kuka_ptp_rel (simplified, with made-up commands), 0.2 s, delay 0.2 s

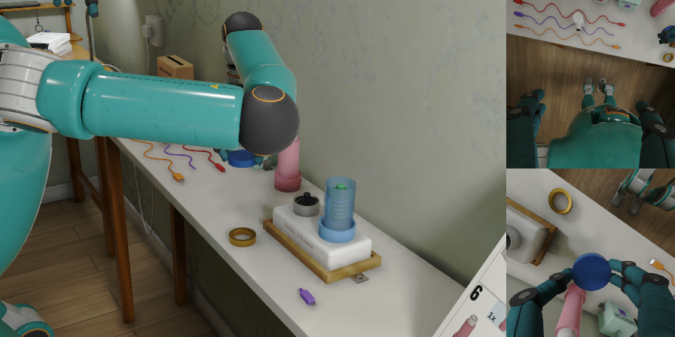R joints 87 69 -47 115 -91 101 128, 467 -210 110, 1 0 -100, -45 89 0, 48, tips 0 -32 145, 12 32 146, -12 33 146. L joints 146 64 -60 119 -44 103 9, 290 91 368, 1 0 -100, 0 -100 0, 126, tips 0 75 145, 12 -74 147, -12 -74 147. Torso joints 381. Camera -170 -1062 572, 56 72 -42, 79 -61 1

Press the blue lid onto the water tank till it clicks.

R: PTP_REL {A1 -1.70, A2 6.10, A3 2.68, A4 -1.99, A5 2.71, A6 -0.06, A7 -6.85}
R: GRIP(33.0)
